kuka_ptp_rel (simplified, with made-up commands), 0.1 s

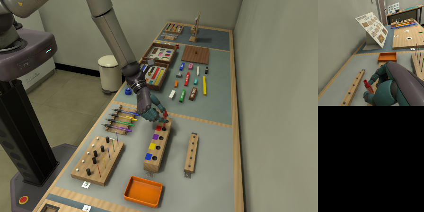R joints -10 66 9 93 69 -59 39, 657 21 116, 79 0 -62, 0 -100 0, 8, tips 15 31 124, 16 63 125, 6 44 73, -10 41 64, -21 39 59. Torso joints 822. Base. Camera 752 -544 649, -16 75 -64, 97 25 5

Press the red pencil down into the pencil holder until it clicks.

PTP_REL {A1 0.70, A2 -1.54, A3 0.79, A4 -0.51, A5 3.75, A6 0.84, A7 -7.58}
GRIP(8.0)
SET_ring({ring_x 0.0, ring_y -0.6, ring_z 1.1})
